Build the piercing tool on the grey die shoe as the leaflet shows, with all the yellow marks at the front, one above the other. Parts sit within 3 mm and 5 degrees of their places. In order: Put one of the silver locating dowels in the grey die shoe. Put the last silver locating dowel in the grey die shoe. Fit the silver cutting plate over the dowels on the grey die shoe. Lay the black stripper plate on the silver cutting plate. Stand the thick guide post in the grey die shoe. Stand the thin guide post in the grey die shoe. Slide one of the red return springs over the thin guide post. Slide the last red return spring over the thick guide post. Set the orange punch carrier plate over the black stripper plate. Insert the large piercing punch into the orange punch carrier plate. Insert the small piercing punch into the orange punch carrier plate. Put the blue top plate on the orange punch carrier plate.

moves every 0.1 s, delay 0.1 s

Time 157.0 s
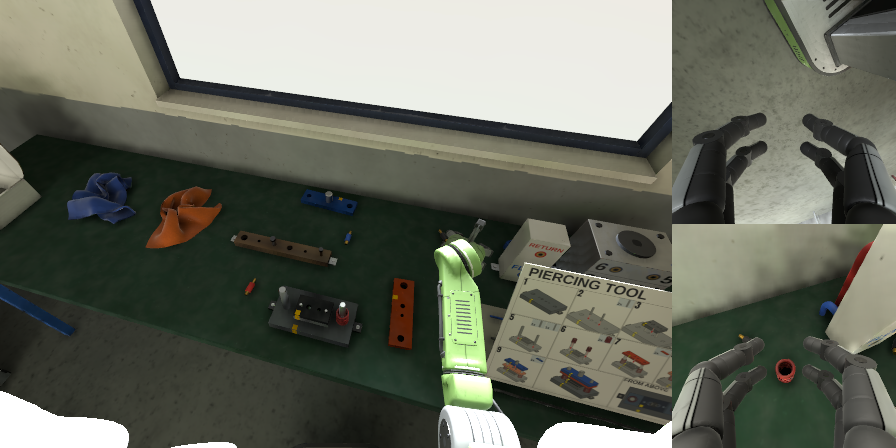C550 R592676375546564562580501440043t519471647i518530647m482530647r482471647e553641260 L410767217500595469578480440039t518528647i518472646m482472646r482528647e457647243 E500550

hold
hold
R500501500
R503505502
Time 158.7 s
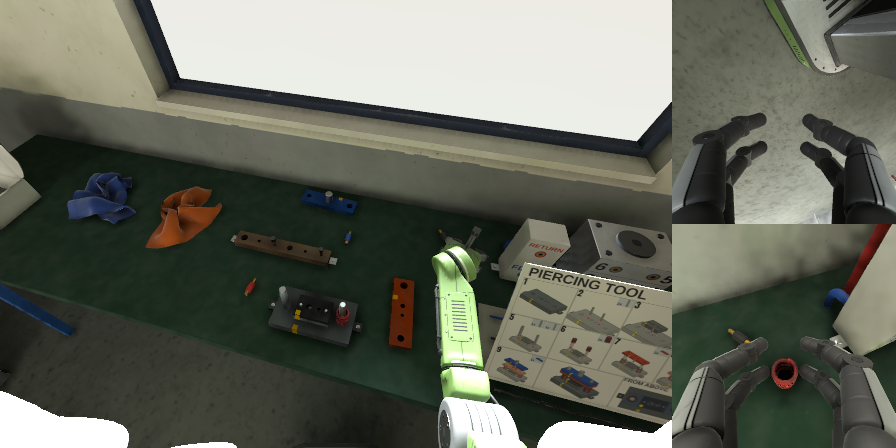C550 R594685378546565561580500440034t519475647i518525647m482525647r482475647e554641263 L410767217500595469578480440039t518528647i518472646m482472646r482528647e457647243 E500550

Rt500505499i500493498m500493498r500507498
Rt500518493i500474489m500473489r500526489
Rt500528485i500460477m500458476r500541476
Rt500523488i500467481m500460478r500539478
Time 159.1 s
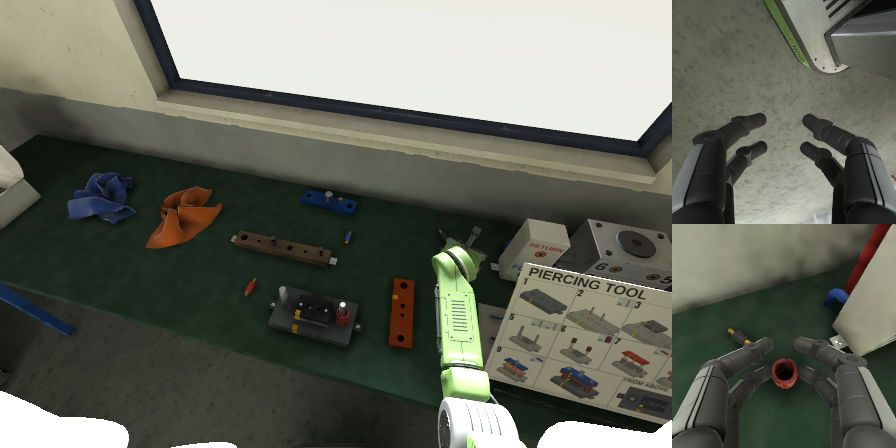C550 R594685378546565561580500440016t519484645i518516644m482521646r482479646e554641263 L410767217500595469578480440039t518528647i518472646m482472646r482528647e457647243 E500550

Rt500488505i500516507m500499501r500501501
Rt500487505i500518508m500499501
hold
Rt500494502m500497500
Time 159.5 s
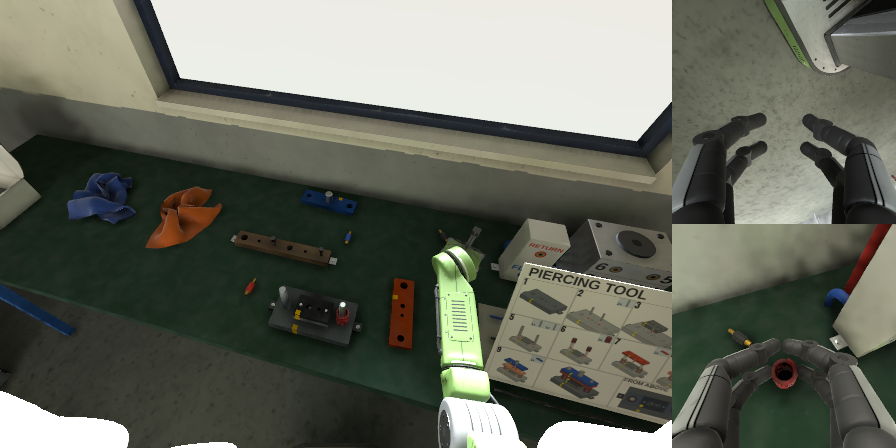C550 R594685378546564561580500440009t519486645i518511643m482522647r482478647e554641263 L410767217500595469578480440039t518528647i518472646m482472646r482528647e457647243 E500550

R500499499m500496500r500504500
R499493499m500495499r500504499
R495486500501498500500t500501500i500499500r500505499
R484479502501493500500i500499500m500494498
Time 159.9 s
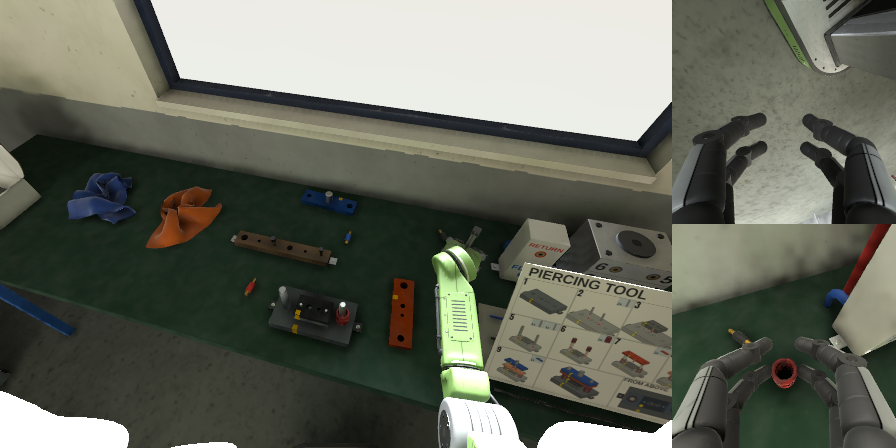C550 R594684378546565561580500440025t519480647i518520646m482522648r482478648e554641263 L410767217500595469578480440039t518528647i518472646m482472646r482528647e457647243 E500550

R472476503500488500500r500505498
R464471505500485500500m500494498r500506498
R460470505500484500500m500494498
R458469505500483500500m500493498r500507498
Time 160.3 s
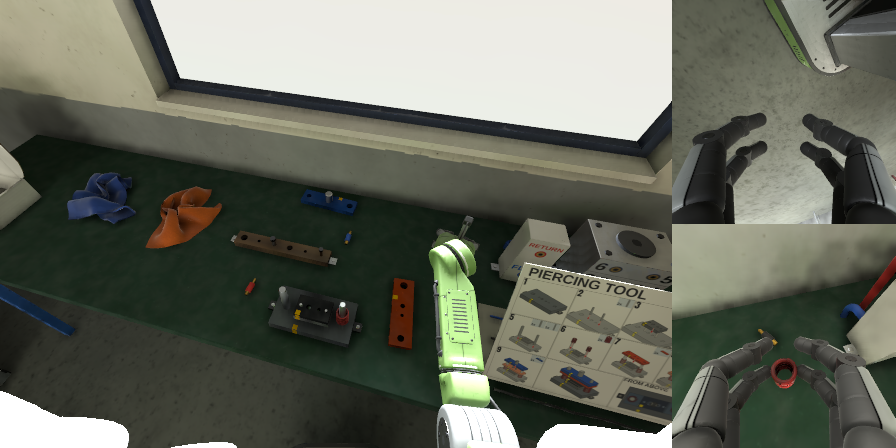C550 R583674380536564568588500453023t519481646i518519646m482521647r482478647e553641261 L410767217500595469578480440039t518528647i518472646m482472646r482528647e457647243 E500550

R459469505500482500500
R459469506500482500500m500493497r500508497e498497504
R459469506500482501500m500492497e497497507
R458472504500482501500r500508497e497496507
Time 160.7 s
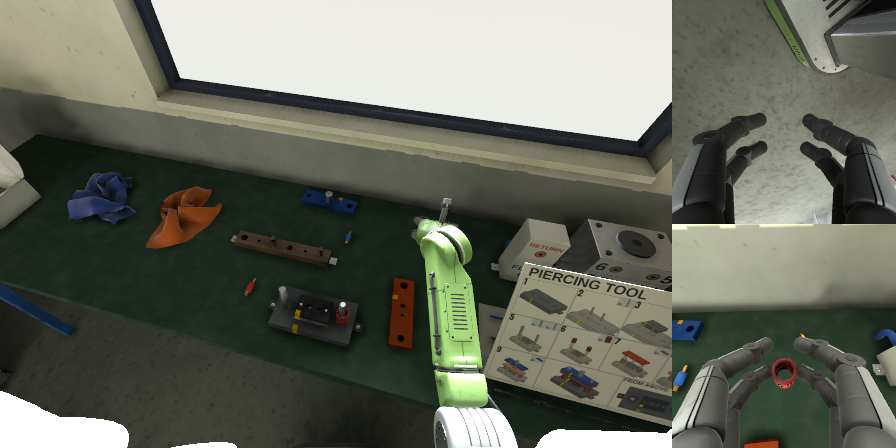C550 R564661382518564575597500477023t519481646i518519646m482521647r482478647e552639261 L411767217500595469578480440039t518528647i518472646m482472646r482528647e457647243 E500550

R455477500500482500500r500508497e497496504
R453485495500482500500m500491497r500509497e496498500
R451492490500482501500e496500497
R451497487500482501500
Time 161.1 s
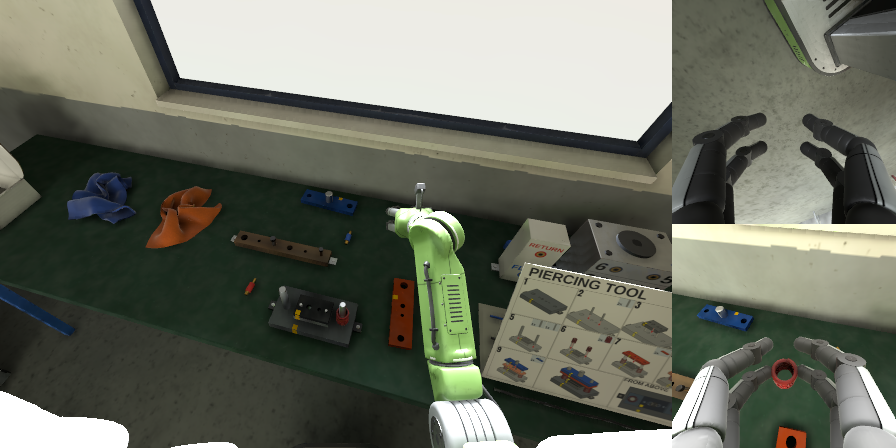C550 R544651383498564577600499503023t519481646i518519646m482521647r482479647e550638262 L411767217500595469578480440039t518528647i518472646m482472646r482528647e457647243 E500550

R451499487500482501500m500490497r500510498
R451499487500482500500
R451500486500482500500
R451500485500482501500m500489497r500511497
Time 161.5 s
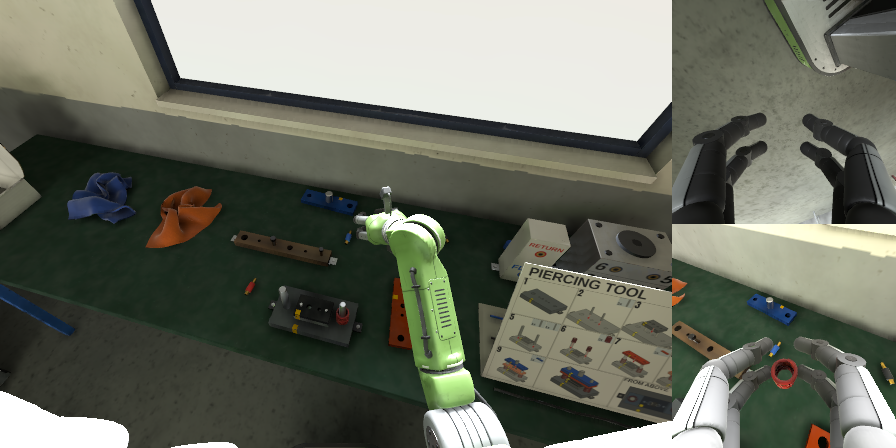C550 R522650378478564573596499530023t519481646i518519646m482521647r482479647e548638261 L411767217500595469578480440039t518528647i518472646m482472646r482528647e457647243 E500550

R452500484499482501500
R453500481500482501500
R454500477500482501500m500488496r500512496
R456502474500482500500
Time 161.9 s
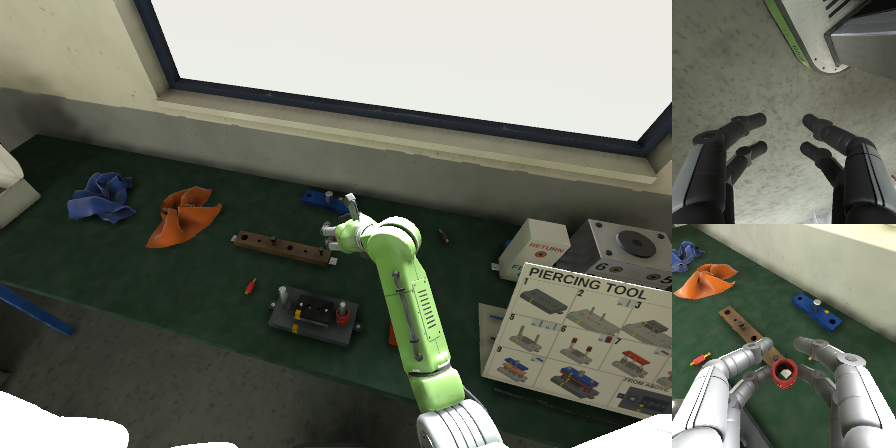C550 R500651371459564565584500554023t519481646i518519646m482521647r482479647e546637260 L411767217500595469578480440039t518528647i518472646m482472646r482528647e457647243 E500550

R458501472500482500500
R460502469499483500500m500487496
R461502469499483501500r500513496
R462502470500484501500
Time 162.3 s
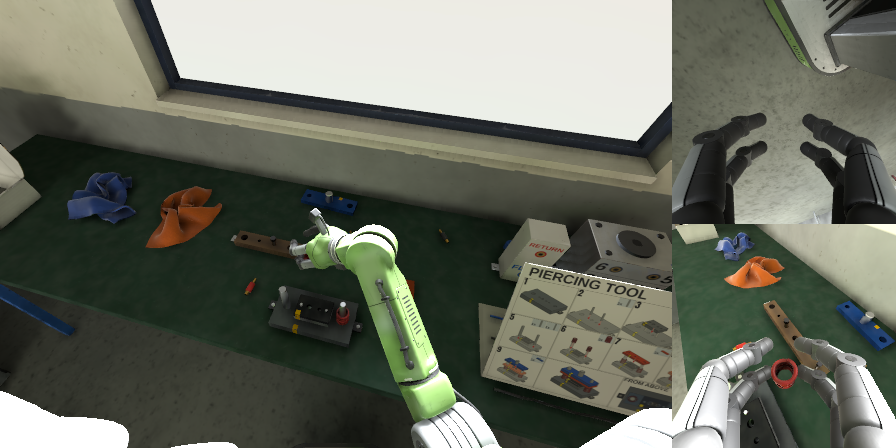C550 R481651358444564552568499573023t519481646i518519646m482521647r482479647e544637259 L411767217500595469578480440039t518528647i518472646m482472646r482528647e457647243 E500550

R465502472500486500500
R472501477500491500500m500486496
R480500484500495501500r500514495
R491500491
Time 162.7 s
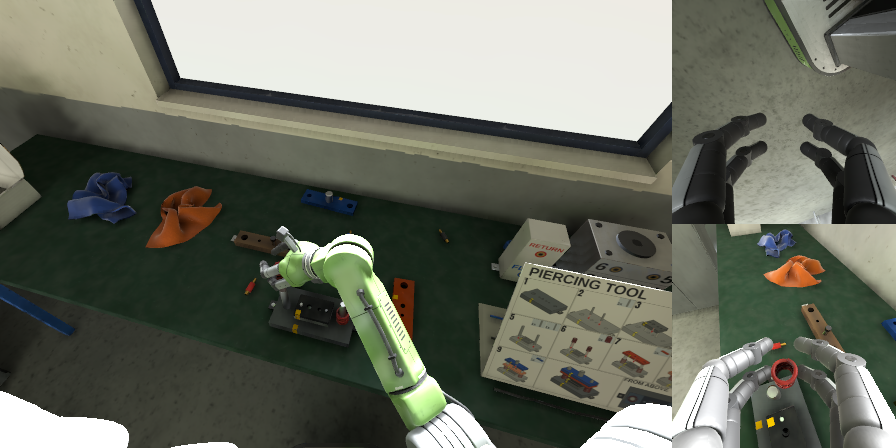C550 R466652347435564540552499585023t519481646i518519646m482521647r482479647e543637258 L411767217500595469578480440039t518528647i518472646m482472646r482528647e457647243 E500550

hold
R501499499m500485495r500514495
Rr500515495
R502499499e501495498 Le493495499
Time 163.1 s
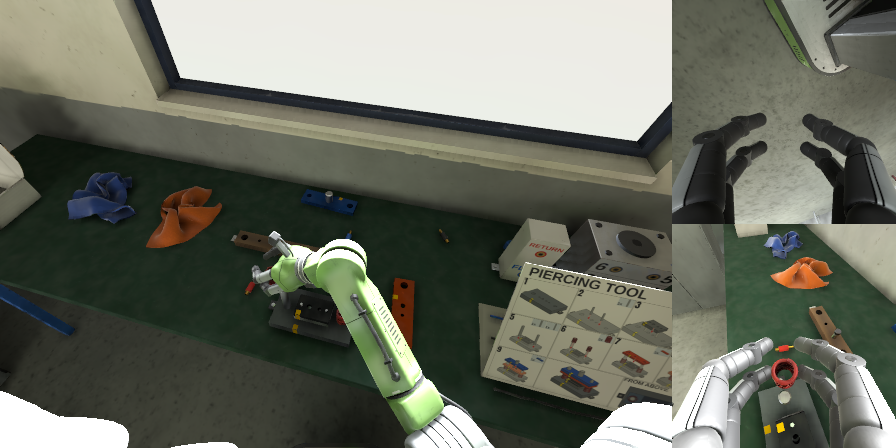C550 R463653344434564539551500586023t519481646i518519646m482521647r482479647e542638258 L411767217500595469578480440039t518528647i518472646m482472646r482528647e457647243 E500550

R508501495499500499500m500484495
R514503491
R513505491500500499500
R509504494500500499500m500483495r500516495
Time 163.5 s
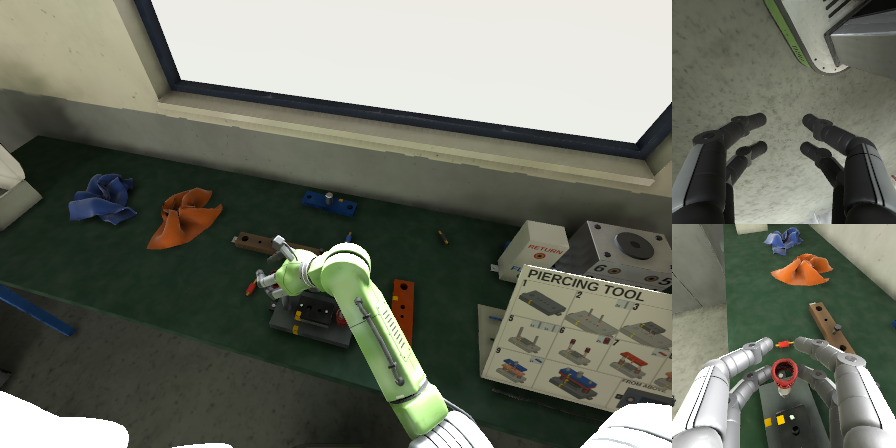C550 R466655343434565539551500586023t519481646i518519646m482521647r482479647e544638255 L411769217500595469578480440039t518528647i518472646m482472646r482528647e456647243 E500550

R505505497
R502506499m500483494
R501506499m500483494
R501505499r500517494
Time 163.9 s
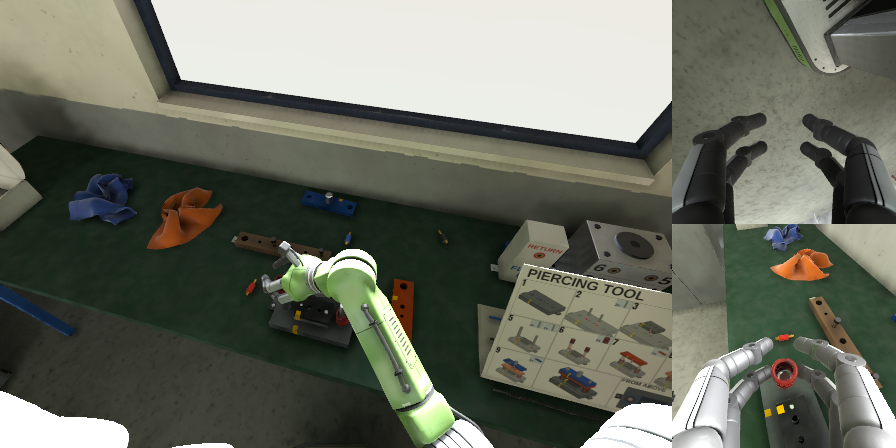C550 R468657341435565538551500586023t519481646i518519646m482521647r482479647e545639253 L411769217500595469578480440039t518528647i518472646m482472646r482528647e456647243 E500550

R501503499m500483494
hold
Rm500482493
Rr500518493
